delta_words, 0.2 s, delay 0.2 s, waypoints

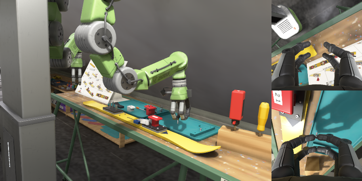R 215 331 1001, 12 99 -8, 50 1 87, 3, tips 18 -10 131, 18 9 131, -18 7 131, -18 -7 131. L -352 261 1445, 0 100 0, -20 0 98, 35, tips 18 26 146, 18 -25 146, -18 -26 146, -18 25 146. Base. Camera 1249, 1 20 98, 100 -4 0

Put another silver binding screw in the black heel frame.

R left 99 up 8 away 73 ccw 40 tipleft 1 close 3t500501499i500498499m500499500r500501500 L right 0 cw 1 open 1t500500500i500500500m500500500r500500500 B500500500
